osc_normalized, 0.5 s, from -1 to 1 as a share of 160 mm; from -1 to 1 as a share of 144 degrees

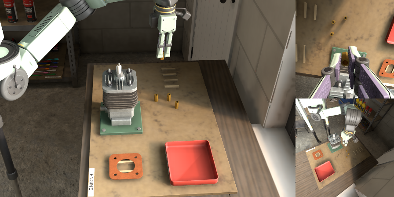R 739 80 277, -2 -1 -100, 19 -98 1, 12. Base. Camera 593 -1036 1005, 7 76 -64, 100 -7 2

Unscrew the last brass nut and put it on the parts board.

[0.088, 0.041, -0.805, -0.001, -0.001, -0.389, 1.00, 0.000, 0.000, 0.000]
